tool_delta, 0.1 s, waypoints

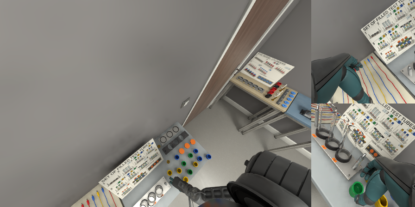R 153 1003 -69, 0 100 0, -84 0 55, 49, tips 15 15 124, 24 79 126, 6 79 125, -10 40 66. L -247 814 -354, 0 100 0, 59 0 -81, 96, tips 15 12 123, 21 -106 124, 4 -106 125, -13 -107 122. Base. Camera 1057, 0 83 56, 100 0 0

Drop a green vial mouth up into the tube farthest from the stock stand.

R499499518501499500499t500500500i500500500m500500499r500500501 L500500500501500500500m500500500 B500500500
